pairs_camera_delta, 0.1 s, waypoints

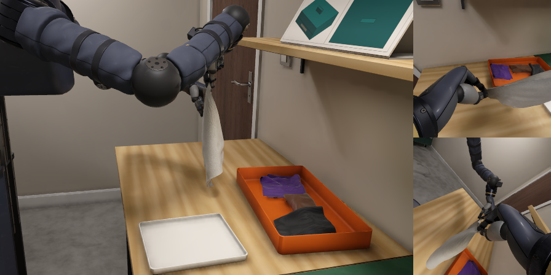R 6 -151 1138, 0 88 48, -46 -43 78, 0, tips 7 45 123, 17 48 125, 7 45 63, -10 43 56, -22 42 51. L -8 -83 1342, 16 93 -33, -94 5 -33, 0, tips 15 -41 125, 17 -52 126, 7 -45 63, -10 -43 56, -22 -42 51. Base. Camera 520, 2 -96 -28

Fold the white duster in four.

R: position x=+5 y=+6 z=-7 rotation rx=-1.8 ry=-1.4 rz=+0.6 thumb thumb_x=+11 thumb_y=+18 thumb_z=-8 index index_x=+3 index_y=-18 index_z=-9 ring ring_x=+0 ring_y=+0 ring_z=+0 little little_x=+1 little_y=-1 little_z=+1 | L: position x=-1 y=-15 z=-1 rotation rx=+3.4 ry=+1.2 rz=+2.1 thumb thumb_x=+2 thumb_y=-22 thumb_z=-9 index index_x=+4 index_y=+21 index_z=-9 middle middle_x=+0 middle_y=+0 middle_z=+0 ring ring_x=+0 ring_y=+0 ring_z=+0 little little_x=+1 little_y=+1 little_z=+0 | base forward=+0 left=+0 turn_left=+0.1
